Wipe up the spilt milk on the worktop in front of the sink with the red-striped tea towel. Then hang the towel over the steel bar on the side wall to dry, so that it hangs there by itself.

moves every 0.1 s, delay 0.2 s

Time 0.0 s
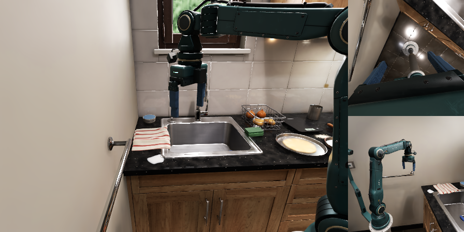C522 R510543383500600500566500575110

hold
R497502504501501501500
R492505511501502502493
R484510522503504503500
R476514532504505504487
R470519540505507505500
R469521545506508506495
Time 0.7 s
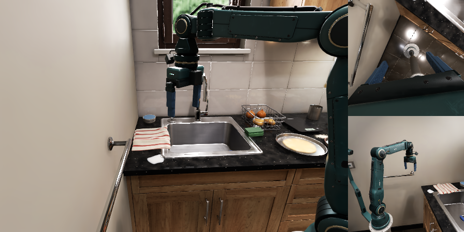C522 R506546388497600502569500572097

R469523548507508507500
R471524548507508507494
R473526549507508506500
R476526549507508506495
R478527550508508506500
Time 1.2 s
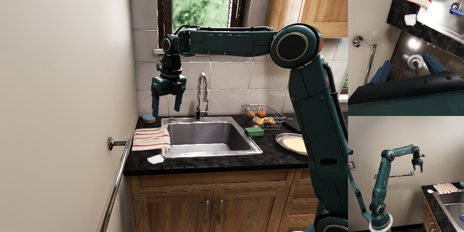C522 R491557410489599513578501563086

R480528550508508506494
R481529550508508505500
R484529550508508505494
R486531551509508505500
R489532551510507505496
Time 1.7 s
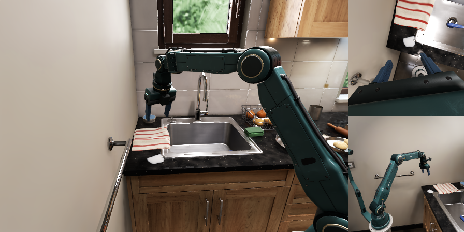C522 R481570434483595526585501552069

R490535549509507504500
R490538545508506503500
R489543541506505503500
R488545535
R488546532
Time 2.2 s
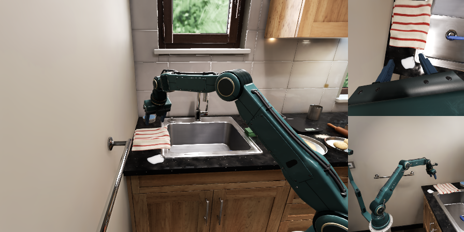C522 R476587457481589541591500542065

R487546529
R489539523
R492530517
R495516510
R498508505
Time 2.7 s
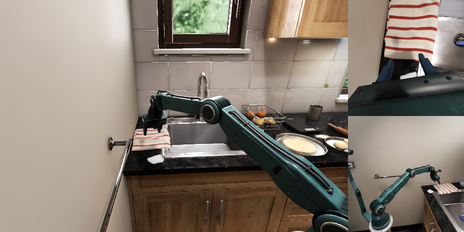C522 R471608471481588543591500541065

hold
R500500500
hold
hold
R500501500
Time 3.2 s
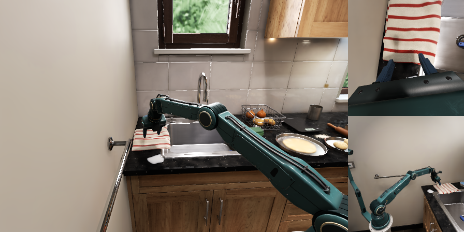C522 R470611473480588543591500541065

R499507503500501500500
R497515506
R496524509500502500500
R495529510500503500500
R496529509500504500500
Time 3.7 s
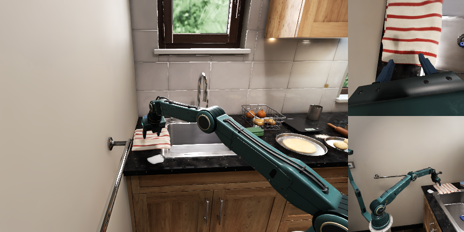C522 R469614474481588543592500540065

R496525507
R497520505
R498518503
R499515501
R500513500
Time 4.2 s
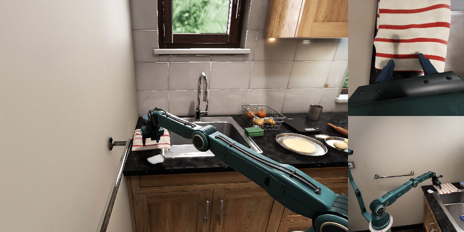C522 R467626478483588544593500537065

R500509500
hold
hold
hold
R501503499
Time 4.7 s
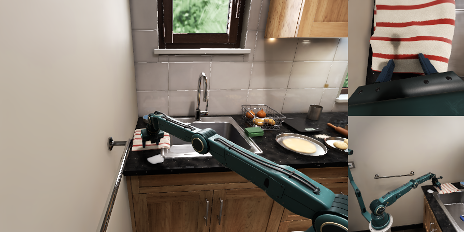C522 R467630478482588544593500537065

R501501499499500499490
R501501499499500499490
R500501499500500500490
hold
R501501498
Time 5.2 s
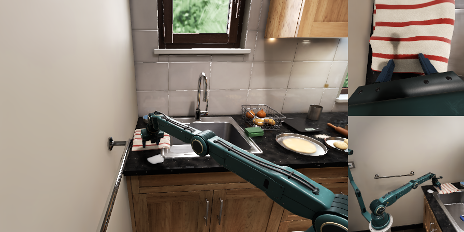C522 R467630478483588544593500537065

R501501499499500500490
R501501499499500500490
R500501499500500500490
hold
R500501499500500500490
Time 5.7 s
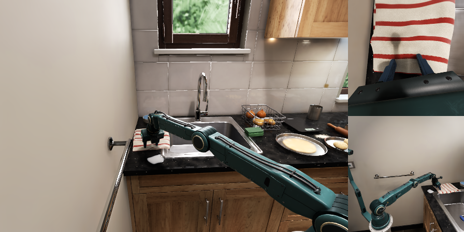C522 R468630478482588544593500537054

R500501500500500500490
R501501500500500499490
R501501500500500499490
R500501500500500500490
R500501500500500500490
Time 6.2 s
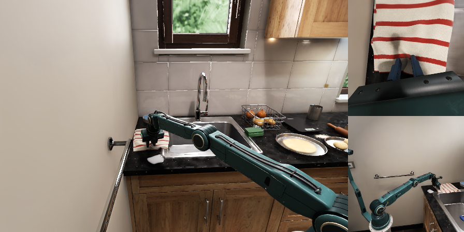C522 R468630477483588544593500537026

R500501500500500500497
hold
hold
R500500500
R500498500
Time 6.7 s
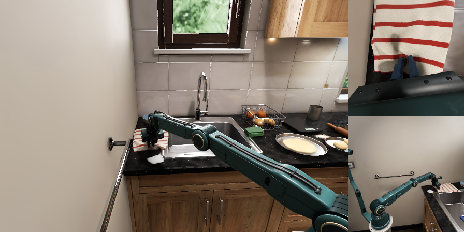C522 R468630477483588544593500537015

R500495500500500500493
R500495500500500500493
R500497501500500500495
hold
R500499500
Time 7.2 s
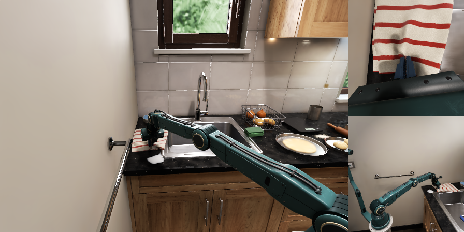C522 R468628477483588544593500537003

R502494496
R503489493
R503486491
R503488491
R502492494
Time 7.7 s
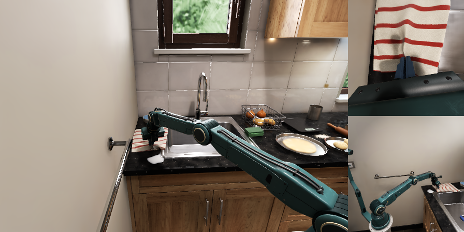C522 R468626476483588544593500537003

hold
hold
R500499500
hold
R503502498499500500500
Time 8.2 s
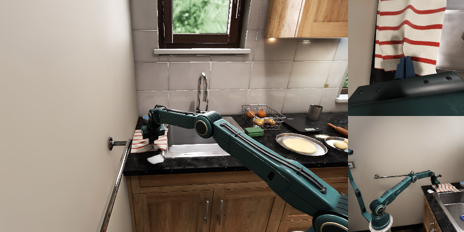C522 R469623474483588544593500537003

R507508494
R512512490498499499500
R515515487497498499500
R515514484497498499500
R514513481497498499500
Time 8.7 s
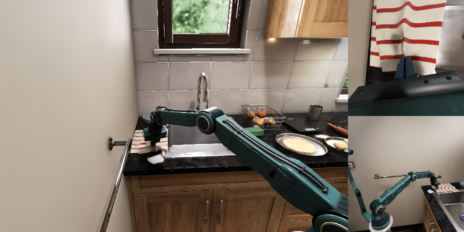C522 R472626471483589542593500537003

R510509478497498498500
R507504476497498498500
R504505472497497498500
R503505471497497499500
R503505471497497499500
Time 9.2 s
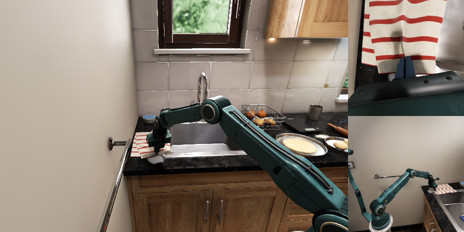C522 R477629462483591538591500541003

R504505471497498499500
R507505472497498498500
R511505474497498498500
R516504480498498499500
R522504487
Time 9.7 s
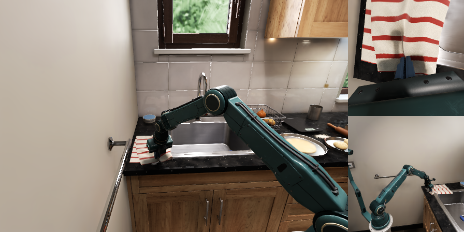C522 R479630449483592535590500544003

R527504495
R529504499
R530504501
R529504501
R527504498
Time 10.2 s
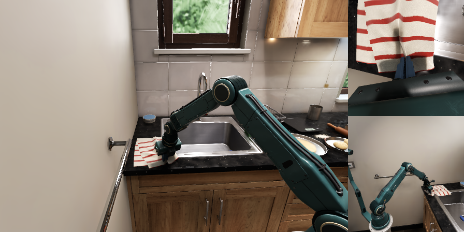C522 R489630445482592534589501546003

R524504493
R514503489
R499503486
R484503488
R475503491
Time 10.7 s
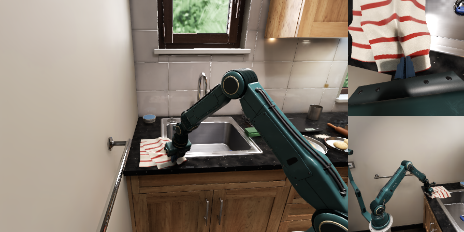C522 R499630442482592534589500546003

R472503496
R471503498
R471503499
R471504499
R471504499
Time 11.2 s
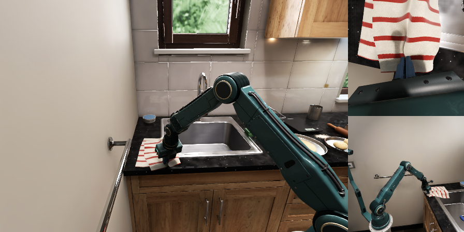C522 R488630439483593534589500545003

R471503499
R471503500
R472503503
R476504510
R482503517
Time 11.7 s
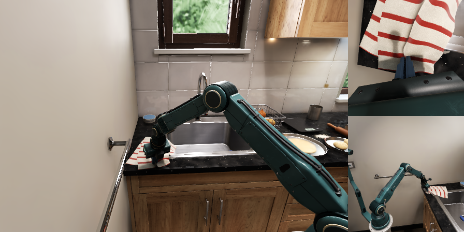C522 R475630440483593534589500545003

R490503523
R496503527
R504503525
R512503520
R520504511
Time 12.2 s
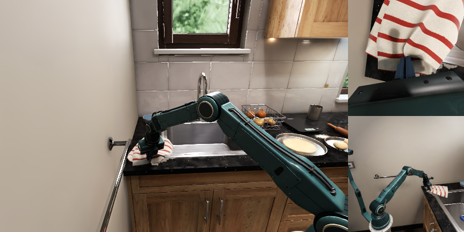C522 R469630448483593533589500546003

R522504499
R522504488
R517504480499500499500
R516504478
R518503481
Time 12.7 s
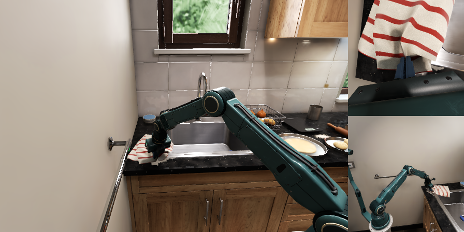C522 R477630449482592534589500546003

R522503487
R523503493
R518503496
R511503499
hold
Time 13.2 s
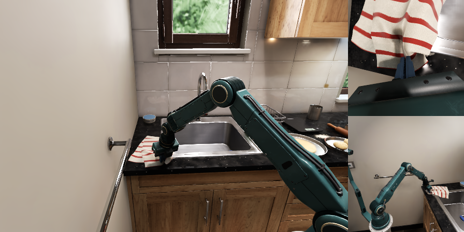C522 R486630443482592534589501546003

hold
hold
hold
hold
hold
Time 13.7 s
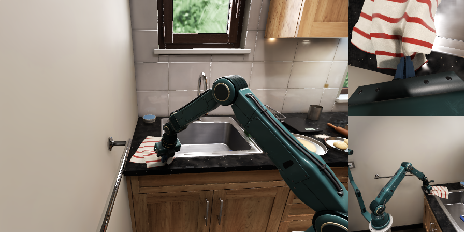C522 R487630442482592533589501546003

hold
hold
R502493500501499499500
R502481499503497500500
R500462499506494502500
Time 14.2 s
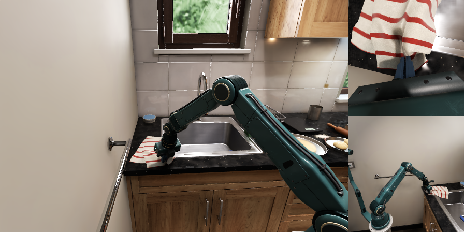C522 R487630442482592533589501546003

R499449498508492504500
R499439497509490504500
R499438496509490504500
R499436493509489504500
R500438489509490504500
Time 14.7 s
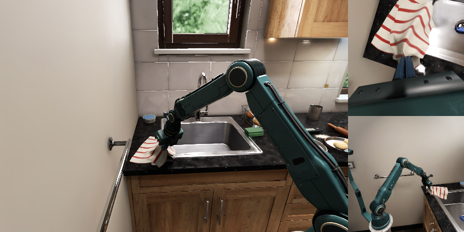C522 R488609441474587541583498556003

R500440484509490504500
R500444480509489504500
R500452479510487502500
R500458480512484501500
R499463480513483500500
